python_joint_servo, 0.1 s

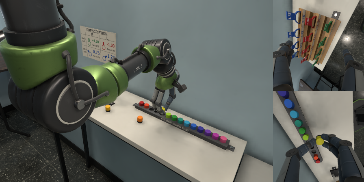R joints 6 -3 97 -14 -58 -158, 498 -289 80, -4 1 -100, -91 42 4, 11, tips 0 -13 145, 12 15 146, -12 15 146. L joints 0 -4 102 0 -109 0, 483 221 99, 48 0 -88, -88 0 -48, 126, tips 0 75 145, 12 -74 147, -12 -74 147. Torso joints 805. Base. Camera -77 -451 472, 79 38 -48, 45 -89 3
right.servo_j([0.109, -0.052, 1.694, -0.239, -1.020, -2.765])
right.gripper.move(0.011)
right.move_thumb(0.000, -0.013, 0.145)
right.move_index(0.012, 0.015, 0.146)
right.move_middle(-0.012, 0.015, 0.146)
left.servo_j([0.000, -0.070, 1.778, -0.001, -1.907, 0.000])
left.gripper.move(0.126)
left.move_thumb(0.000, 0.075, 0.145)
left.move_index(0.012, -0.074, 0.147)
left.move_middle(-0.012, -0.074, 0.147)
torso.move(0.805)
base.move(0.000, 0.000, 0.000)

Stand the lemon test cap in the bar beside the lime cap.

right.servo_j([0.078, 0.061, 1.542, -0.227, -0.976, -2.777])
right.gripper.move(0.000)
right.move_thumb(0.000, -0.003, 0.141)
right.move_index(0.012, 0.006, 0.144)
right.move_middle(-0.012, 0.006, 0.143)
left.servo_j([0.000, -0.072, 1.782, 0.000, -1.908, -0.001])
